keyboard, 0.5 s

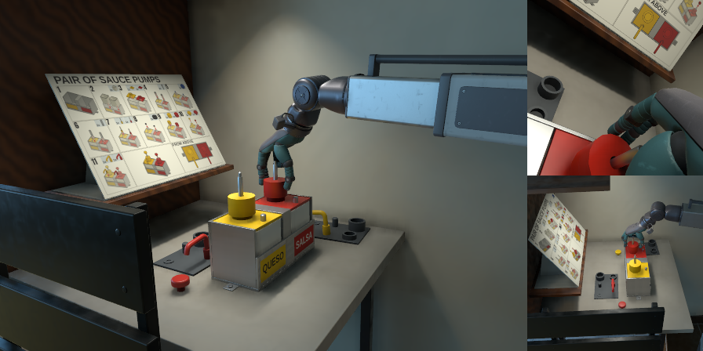R 21 220 921, 1 100 0, -65 1 76, 62, tips 15 9 122, 24 86 123, 6 86 123, -9 31 78, -18 32 70. Base. Camera 388, -1 22 98, 100 3 0

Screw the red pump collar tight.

> a1 s2 q53
